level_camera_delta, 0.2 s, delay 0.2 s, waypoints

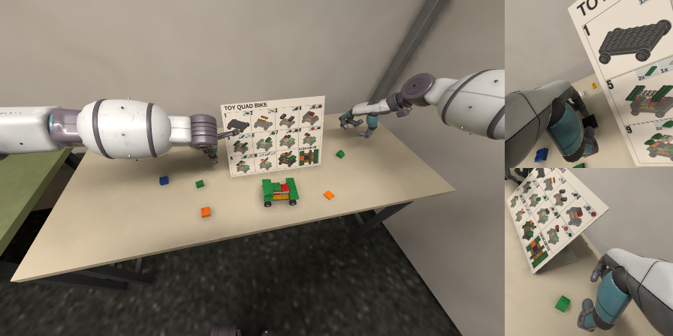R 445 479 597, 1 100 0, -69 1 73, 26, tips 24 26 133, 25 90 135, 9 54 92. L -174 526 492, 1 100 1, 47 1 -88, 13, tips 24 -34 134, 26 -80 136, 9 -54 85. Base. Head 6 51. Camera 606, 0 77 63, 100 0 0

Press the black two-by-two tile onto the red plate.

R501500500500501500501t500500500m500500500 L570470400490522491487t501488496i502512495m500499497 B500500500 E498500
